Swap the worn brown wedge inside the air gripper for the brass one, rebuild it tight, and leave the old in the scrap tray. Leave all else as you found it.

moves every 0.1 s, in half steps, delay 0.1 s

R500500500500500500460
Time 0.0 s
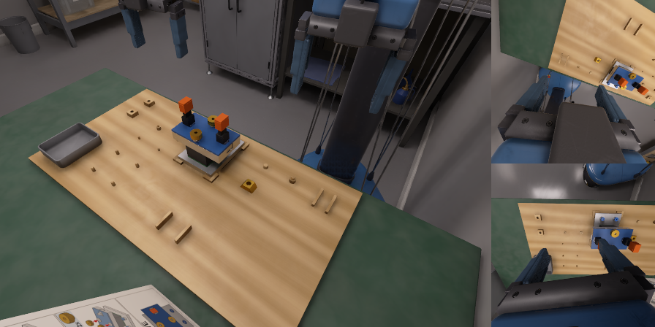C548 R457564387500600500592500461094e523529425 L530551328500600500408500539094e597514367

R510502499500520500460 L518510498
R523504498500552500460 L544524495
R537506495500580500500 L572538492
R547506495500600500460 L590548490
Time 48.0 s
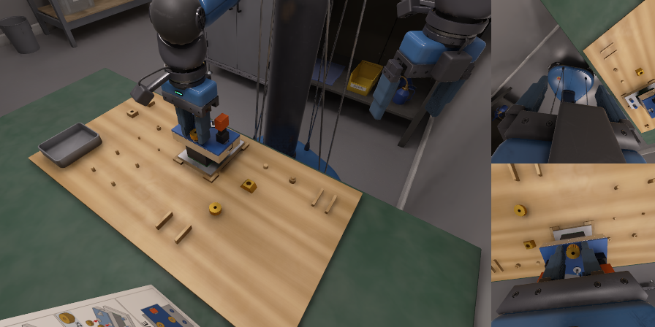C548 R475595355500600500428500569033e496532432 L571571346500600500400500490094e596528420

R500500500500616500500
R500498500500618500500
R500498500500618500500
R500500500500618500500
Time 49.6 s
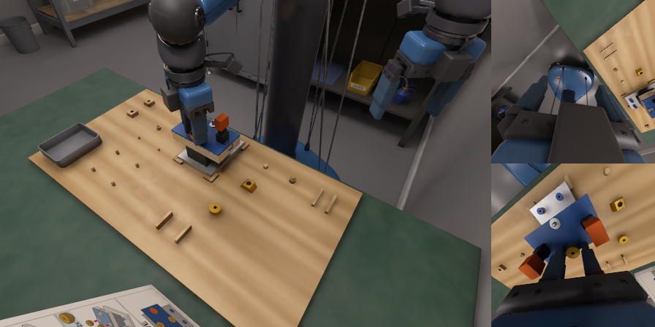C548 R475595355500600500536500407033e496532432 L571571346500600500400500490094e596528420

R500500500500618500500
R500500500500618500500
R500500500500618500500
R500500500500590500500
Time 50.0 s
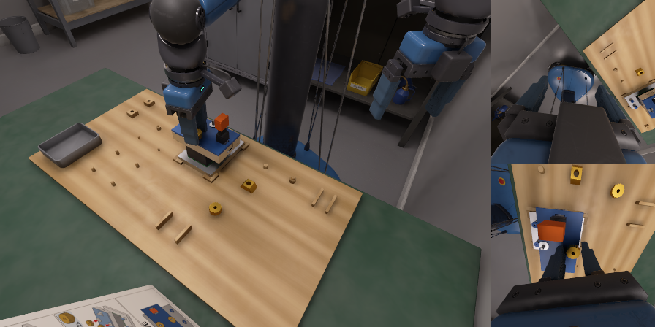C548 R475595355500600500449500414033e496532432 L571571346500600500400500490094e596528420

R500500500500542500500
hold
hold
R500498500500500500467
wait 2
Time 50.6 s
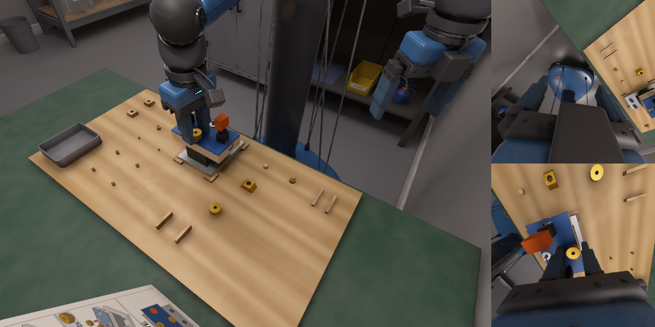C548 R475595355500600500434500425033e496532432 L571571346500600500400500490094e596528420

hold
hold
hold
hold
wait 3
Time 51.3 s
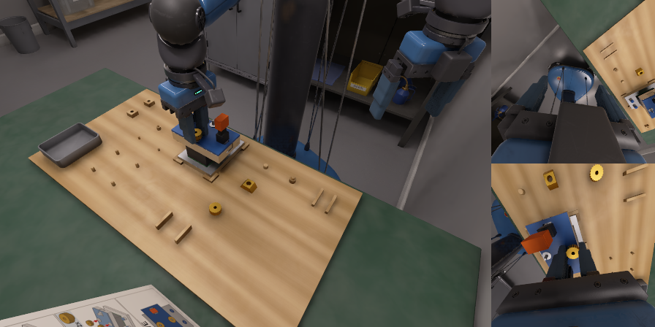C548 R475595355500600500434500425023e496532432 L571571346500600500400500490094e596528420

R500500500500492500500
R500500500500450500500
R500500500500406500500
R500500500500386500500
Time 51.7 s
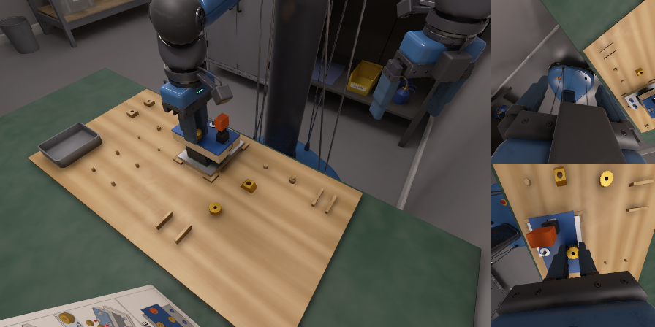C548 R475595355500600500465500406023e496532432 L571571346500600500400500490094e596528420

R500500500500382500500
R500500500500382500500
R500500500500382500500
R500500500500384500500
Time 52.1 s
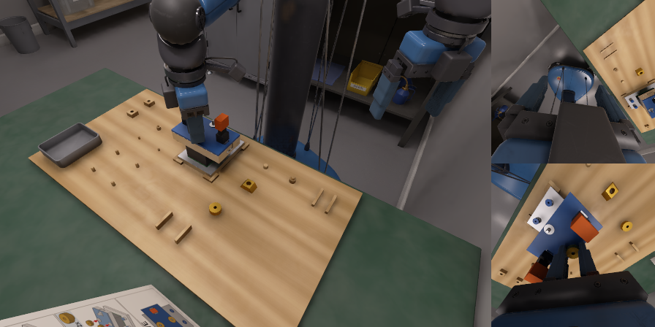C548 R475595355500600500552500415023e496532432 L571571346500600500400500490094e596528420

R500500500500382500500
R500500500500382500500
R500500500500382500500
R500500500500382500500
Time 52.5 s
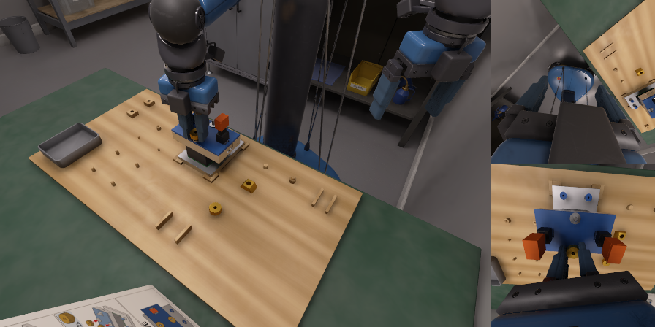C548 R475595355500600500599500487023e496532432 L571571346500600500400500490094e596528420

R500500500500382500500
R500500500500382500500
R500500500500382500500
R500500500500382500500
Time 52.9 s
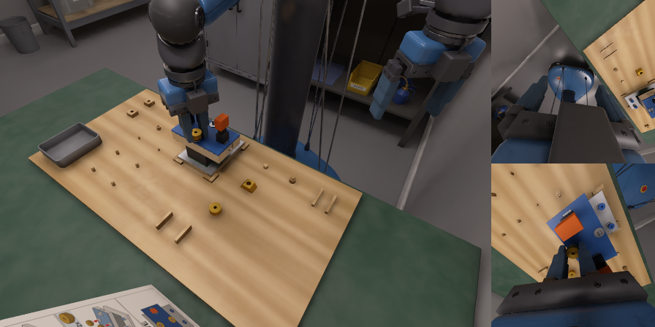C548 R475595355500600500572500570023e496532432 L571571346500600500400500490094e596528420

R500500500500384500500
R500500500500384500500
R500500500498382501500
R500500500498382501500
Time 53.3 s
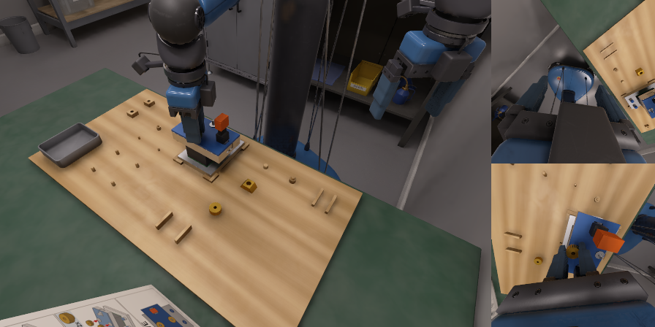C548 R475595355500600500491500600023e496532432 L571571346500600500400500490094e596528420

R500500500500382500500
R500500500500382500500
R501500502500390500500
R501500502500432500500
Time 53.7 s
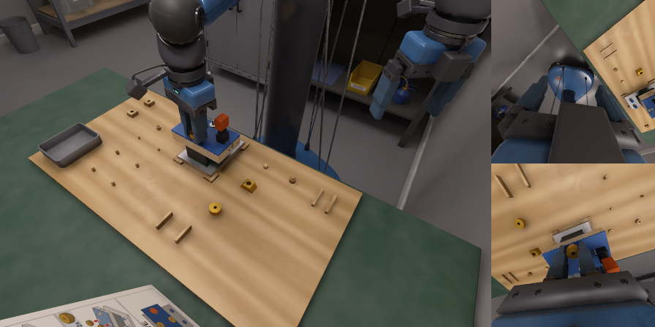C548 R475595355500600500418500557023e496532432 L571571346500600500400500490094e596528420

R501500502500476500500
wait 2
R501500502500500500514
R501500502500500500510
hold
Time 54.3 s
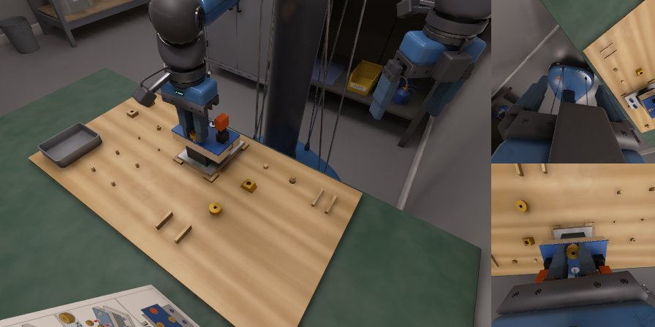C548 R475595355500600500412500548023e496532432 L571571346500600500400500490094e596528420

R500500500
R499498498500508500500
R500498500500550500500
R500500500500594500500
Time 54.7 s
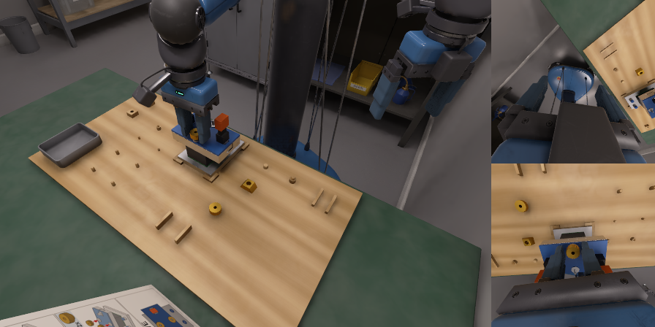C548 R475594355500600500416500554033e496532432 L571571346500600500400500490094e596528420

R500500500500614500500
R500500500500618500500
R500498500500618500500
R500498500500618500500
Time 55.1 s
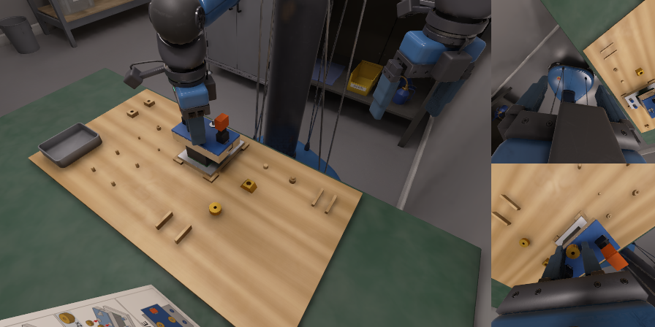C548 R475595355500600500486500599033e496532432 L571571346500600500400500490094e596528420

R500500500500618500500
R500500500500618500500
R500500500500618500500
R500500500500616500500
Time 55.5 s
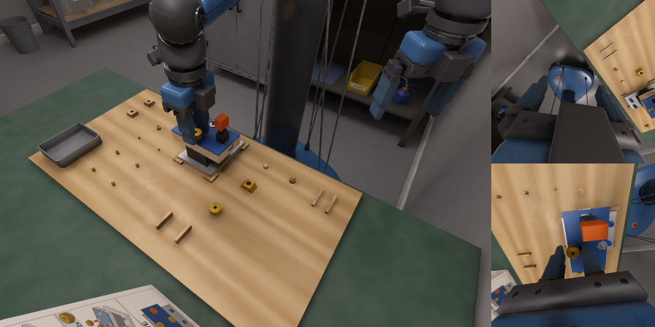C548 R475595355500600500569500572033e496532432 L571571346500600500400500490094e596528420

R500500500500616500500
R500498500500618500500
R500498500500618500500
R500500500500618500500
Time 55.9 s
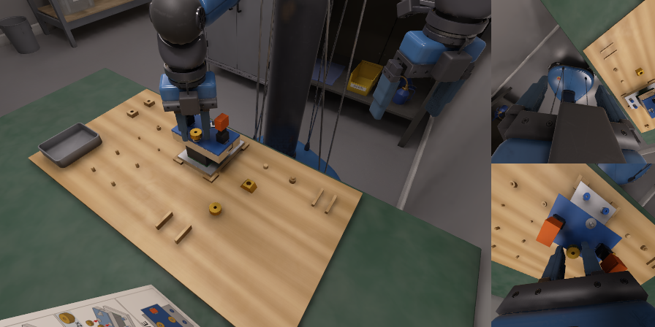C548 R475594355500600500600500492033e496532432 L571571346500600500400500490094e596528420

R501500502499618498500
R500500500499618498500
R500500500500618500500
R500498500500618500500
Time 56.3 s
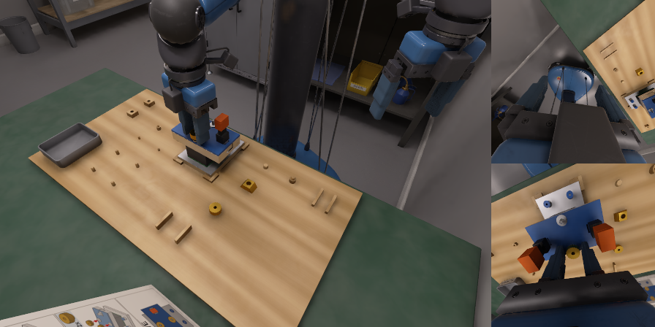C548 R475595355500600500565500424033e496532432 L571571346500600500400500490094e596528420

R500498500500618500500
R500500500500618500500
R501500502500616500500
R501500502500608500500
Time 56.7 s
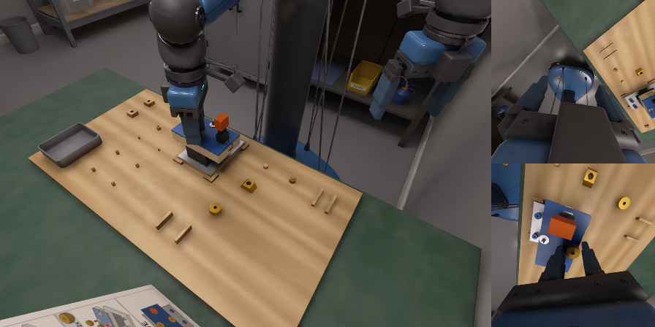C548 R475595355500600500470500405033e496532432 L571571346500600500400500490094e596528420

R500500500500568500500
R500500500500524500500
hold
hold
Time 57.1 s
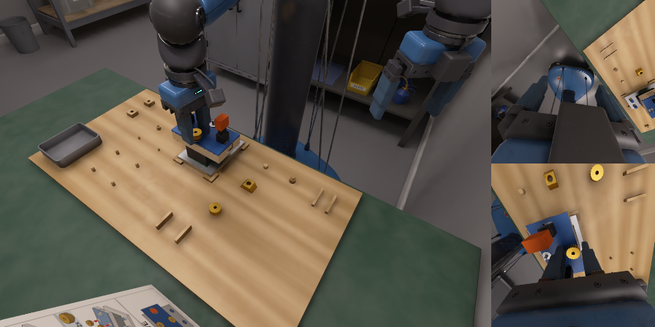C548 R475595355500600500434500425033e496532432 L571571346500600500400500490094e596528420

R500498500500500500467
hold
hold
hold
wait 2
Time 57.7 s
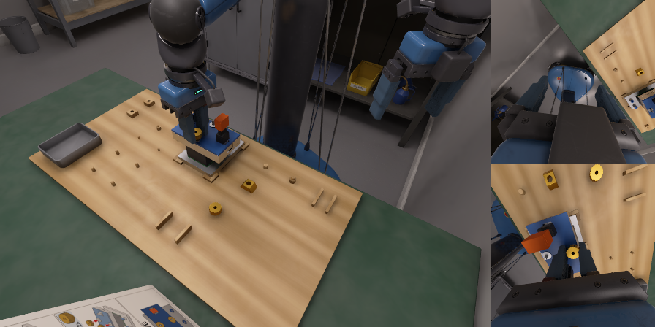C548 R475594355500600500434500425024e496532432 L571571346500600500400500490094e596528420

R500500500500492500500
R500500500500450500500
R500500500500406500500
R500500500500386500500
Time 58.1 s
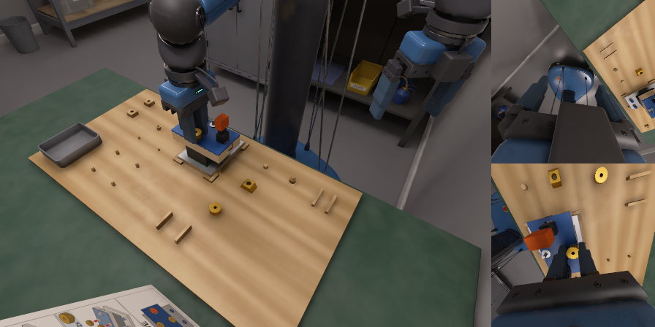C548 R475594355500600500447500415024e496532432 L571571346500600500400500490094e596528420

R500500500500382500500
R500500500500382500500
R500500500500382500500
R500500500500382500500
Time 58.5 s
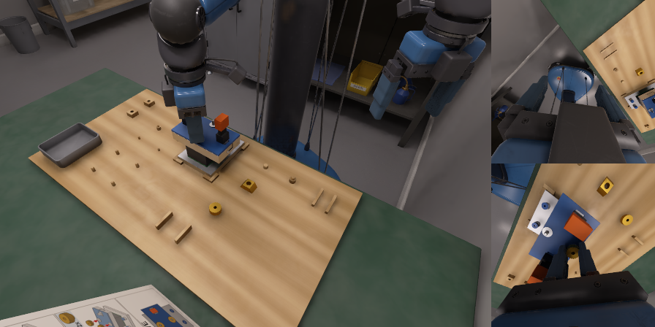C548 R475594355500600500542500409024e496532432 L571571346500600500400500490094e596528420

R500500500500382500500
R500500500500384500500
R500500500500382500500
R500500500500382500500
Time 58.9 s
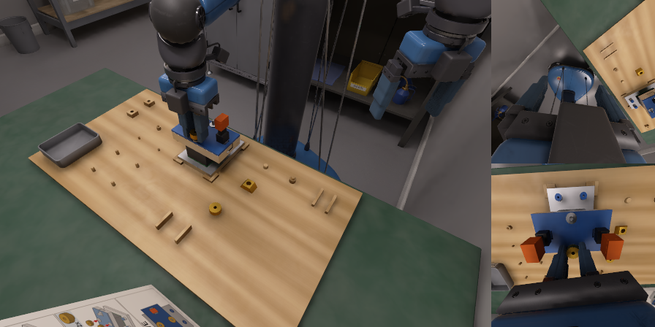C548 R475594355500600500597500476024e496532432 L571571346500600500400500490094e596528420

R500500500500382500500
R500500500500382500500
R500500500500382500500
R500500500500382500500
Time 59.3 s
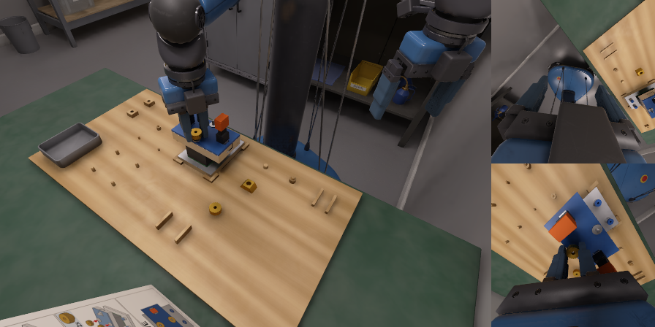C548 R475594355500600500579500561024e496532432 L571571346500600500400500490094e596528420

R500500500500382500500
R500500500500382500500
R500500500500382500500
R500500500500382500500
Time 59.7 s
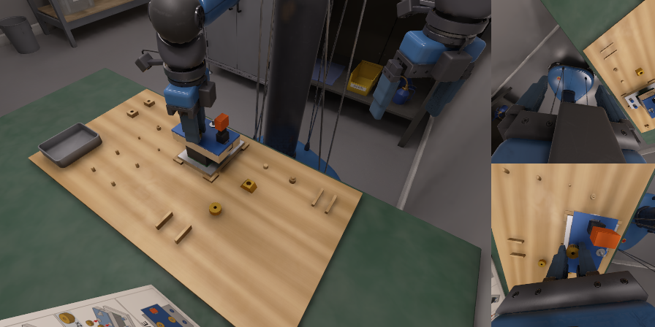C548 R475594355500600500502500600024e496532432 L571571346500600500400500490094e596528420

R500500500500382500500
R500500500500382500500
R500500500498392501500
R500500500498432501500
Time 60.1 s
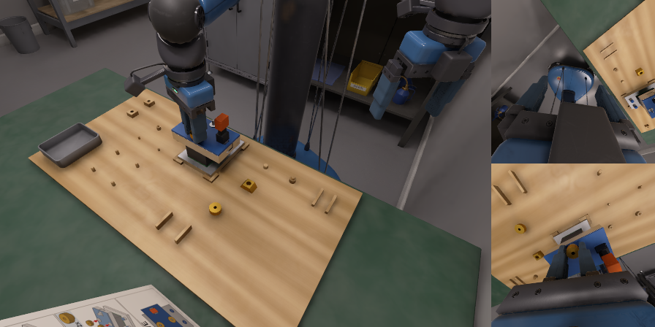C548 R475594355500600500424500565024e496532432 L571571346500600500400500490094e596528420

R500500500500476500500
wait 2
R500500500500500500515
R500500500500500500509
hold
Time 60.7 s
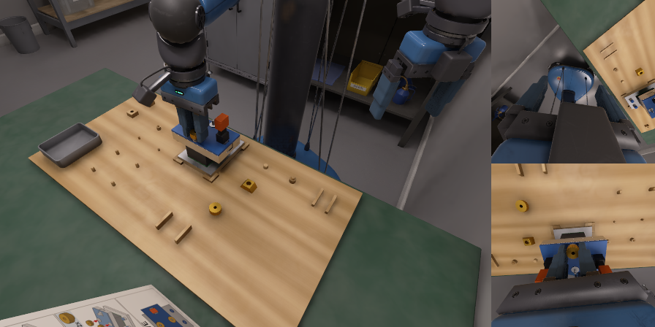C548 R475594355500600500412500548024e496532432 L571571346500600500400500490094e596528420

hold
hold
hold
R501500502500528500500
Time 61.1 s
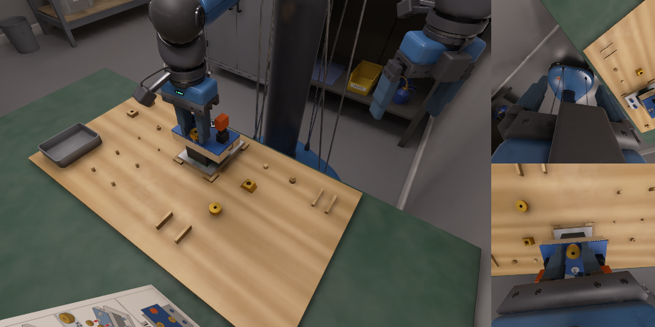C548 R475594355500600500412500548033e496532432 L571571346500600500400500490094e596528420

R501498502500574500500
R500498500500606500500
R500500500500616500500
R500500500500618500500
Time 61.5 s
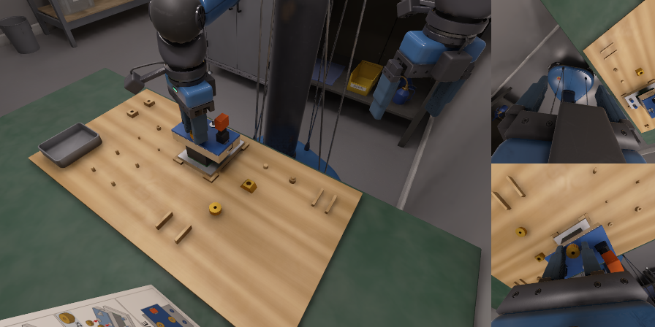C548 R475594355500600500464500593033e496532432 L571571346500600500400500490094e596528420

R500500500500618500500
R500500500500618500500
R500500500500618500500
R500498500500618500500
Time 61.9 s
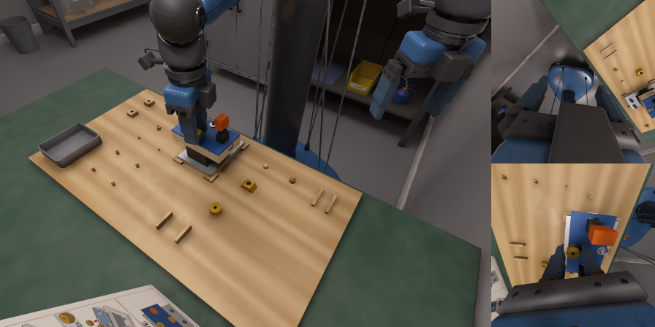C548 R475594355500600500541500591033e496532432 L571571346500600500400500490094e596528420

R500498500500616500500
R500500500500618500500
R500500500500618500500
R500500500499618498500
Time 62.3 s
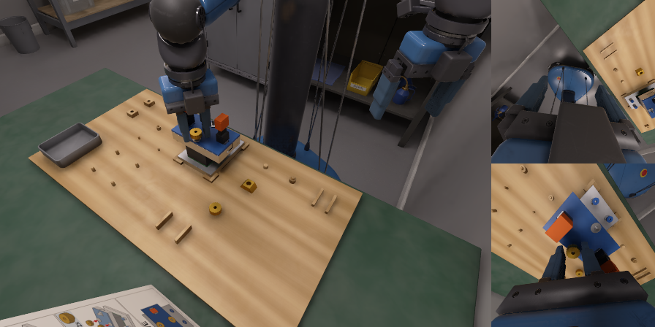C548 R475594355500600500599500514033e496532432 L571571346500600500400500490094e596528420

R500498500499618498500
R501498502500618500500
R501500502500616500500
R500500500500616500500
